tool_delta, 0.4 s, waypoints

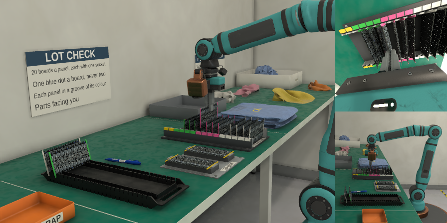R 154 288 1440, 0 100 0, 84 0 -55, 4. Camera 407, -1 20 98, 100 3 0

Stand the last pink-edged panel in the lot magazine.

R499499532500500500496
